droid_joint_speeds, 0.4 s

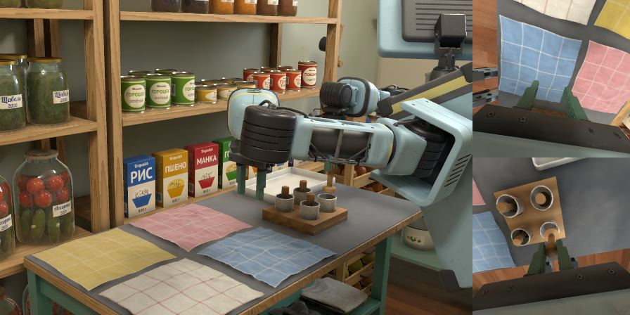R joints 116 16 -80 106 92 -99 89, 422 -9 164, -1 1 -100, 2 -100 -1, 21. L joints 136 66 -105 118 -83 88 -38, 443 324 156, 1 0 -100, 100 1 1, 49. Torso joints 392. Base. Camera -389 1320 575, 64 -73 -25, -74 -67 3

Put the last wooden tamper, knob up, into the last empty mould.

[-0.04, -0.03, -0.03, -0.03, -0.05, 0.03, -0.01, 0.83, 0.00, 0.00, 0.00, 0.00, 0.00, 0.00, 0.00, 0.56, 0.000, 0.000, 0.000, 0.000]
